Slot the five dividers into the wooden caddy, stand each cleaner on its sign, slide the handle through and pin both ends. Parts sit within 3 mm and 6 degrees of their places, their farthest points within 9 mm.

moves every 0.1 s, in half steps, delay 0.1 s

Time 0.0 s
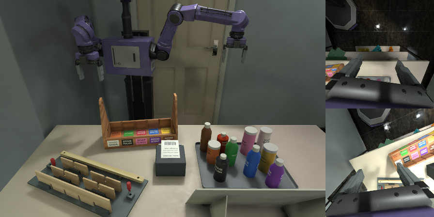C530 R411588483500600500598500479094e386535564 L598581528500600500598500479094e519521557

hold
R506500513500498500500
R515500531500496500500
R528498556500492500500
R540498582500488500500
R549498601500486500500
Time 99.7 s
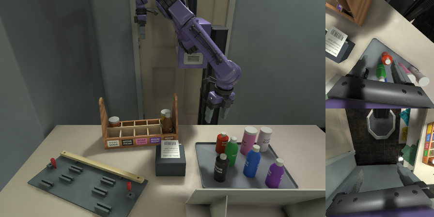C530 R468556584500600500512500401094e507488657 L558615430494599514593500536067e509506457

L549562497499512498500
L522552498
L506532498
L502516499
hold
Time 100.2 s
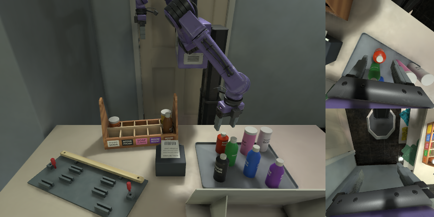C530 R468556584500600500512500401094e507488657 L564624429496599514595500531067e514512450

hold
hold
L502514499
L502528499
L502542499
L502550499
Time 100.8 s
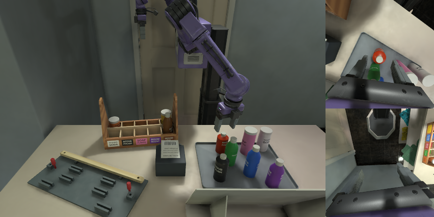C530 R468556584500600500512500401094e507488657 L565627429496599514595500531067e515514449

L502560499
L500566500
L498564501
L498554501
L498536501
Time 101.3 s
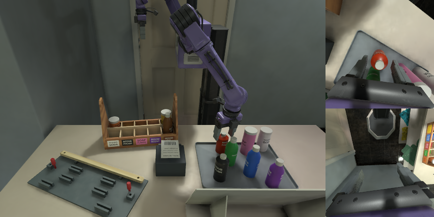C530 R468556584500600500512500401094e507488657 L565639429496599514595500531067e520520444

hold
hold
hold
hold
L500500500501500502460
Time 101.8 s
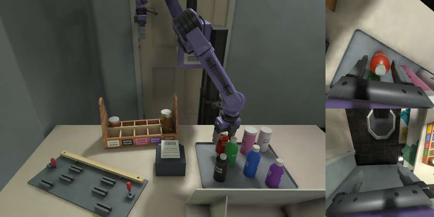C530 R468556584500600500512500401094e507488657 L565642429496599514595500531067e520522443

L502500499501498502460
L502500499500498500460
L502500499500500500490
L501486502500500500490
L501460502500500500490
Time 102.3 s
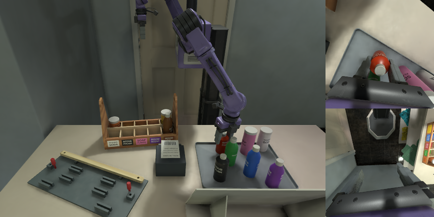C530 R468556584500600500512500401094e507488657 L565642429495599514595500531047e521522443

L494428502
L482400501500502500500
L458390506
L426394508500504500500
L397414510500506500500e424434584
